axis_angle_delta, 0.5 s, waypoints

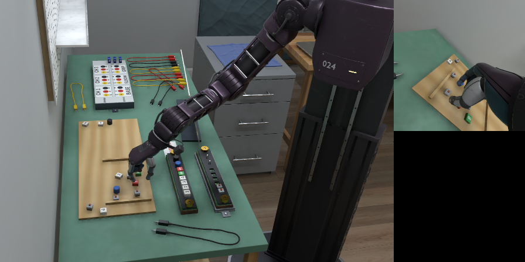R 434 -405 74, 0 0 -100, 77 -64 0, 17, tips 13 18 105, 13 61 106, 6 36 62, -8 34 55, -18 33 50. Base. Camera 1223 226 896, -73 -42 -54, -54 84 7

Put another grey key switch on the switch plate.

position: 0.8 -0.9 -2.0; rotation: -0.57 -0.82 0.03 0.3; thumb: 0.1 0.0 0.0; middle: 0.0 0.1 0.0; little: 0.0 0.0 0.0
base: 0.0 0.0 0.0
